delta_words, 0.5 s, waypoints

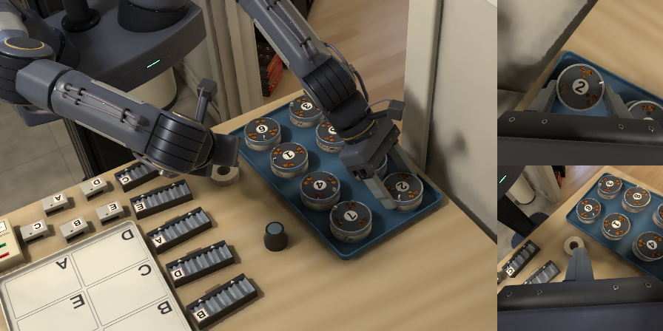R -139 815 852, 14 73 67, 96 5 -26, 0. L 161 918 830, 49 81 -32, -55 0 -84, 69. Camera 1749, -8 71 70, 99 11 0

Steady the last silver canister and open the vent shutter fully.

R right 0 open 1 L down 2 tipaway 0 open 12
